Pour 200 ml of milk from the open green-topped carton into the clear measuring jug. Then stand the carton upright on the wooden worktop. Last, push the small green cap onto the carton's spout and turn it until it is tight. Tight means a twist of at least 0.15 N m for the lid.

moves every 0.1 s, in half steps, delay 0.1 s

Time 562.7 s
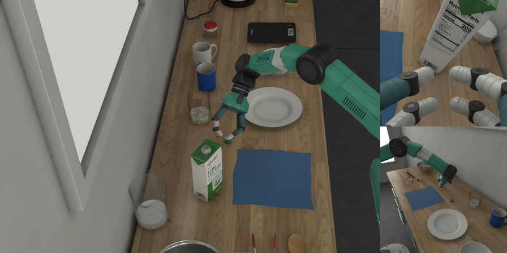C541 R506816599462564433409460513018t518481644i518515643m482515643r482485643e577743592

R499508550552470505500
R497510550552470503500
R497512552550468501500
R497516550550464499500
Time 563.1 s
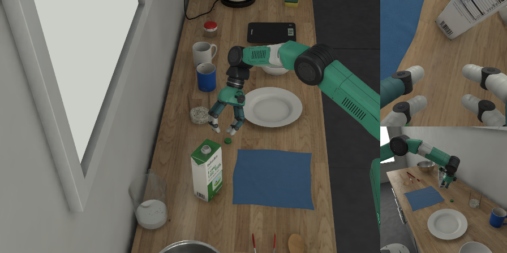C541 R506819610473584452411459479039t518473647i518527646m482527646r482473646e576742590

R499524550549464497500
R499528548547462495500
R499534546545462490500
R500542540541460488500
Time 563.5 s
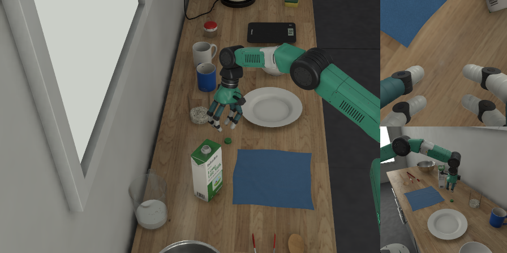C541 R507824620484596476420473446039t518472647i518528646m482527647r482472647e572744587

R499548534538460486500
R500554524531464487500
R498552518523472488500
R501548510513484491500
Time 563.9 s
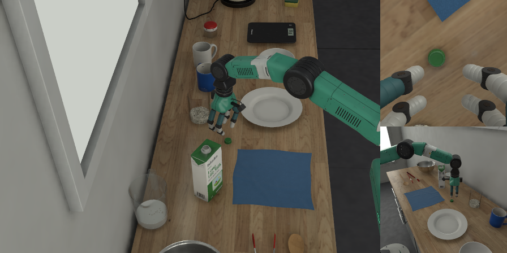C541 R507833627497600497436496423039t518472647i518528646m482527647r482472647e567750585

R499538506
R502524502500500498500
hold
hold
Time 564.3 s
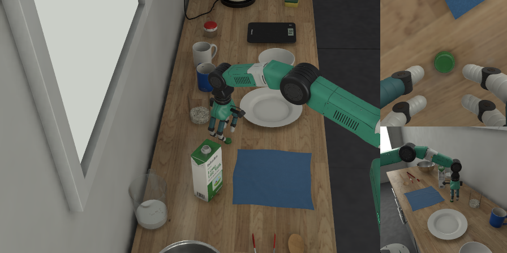C541 R507840629500600500440501420039t518472647i518528646m482527647r482472647e565755584

hold
R498512500
R498524500498500502500
R498530498
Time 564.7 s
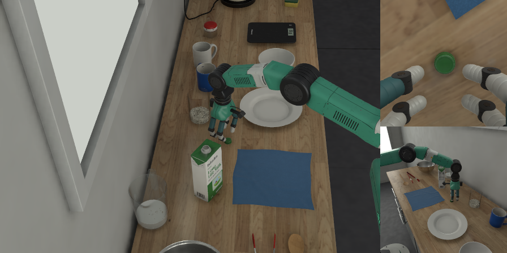C541 R507841629500600500440500420039t518472647i518528646m482527647r482472647e565756584

R500524500t500502499i500499500m500499500r500501500
R500518500t500505499i500494499m500494499r500506499
R500514500t500501500i500500501m500499500r500501500
Rt500504499i500495499m500495499r500505499
